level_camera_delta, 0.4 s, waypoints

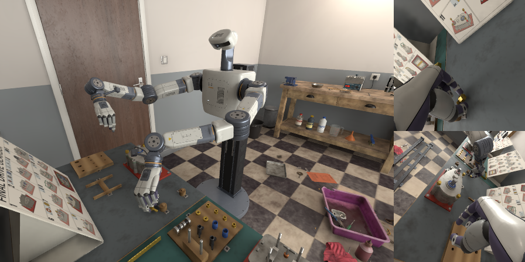R -425 377 857, 0 100 0, 66 0 -75, 10, tips 15 29 124, 15 65 125, 6 44 74, -10 41 66, -21 39 59. L -156 513 487, 24 97 -10, 39 0 92, 7, tips 15 -30 124, 15 -62 125, 7 -44 74, -10 -40 66, -21 -39 60. Base. Camera 1379, 0 41 91, 100 -1 0

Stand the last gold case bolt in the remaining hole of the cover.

R500500500500500500501t500500500i500499500m500500500r500500500l501500499 L500500500500500500493t500496500i500506500m500500500r500500499l500500500 B500500500
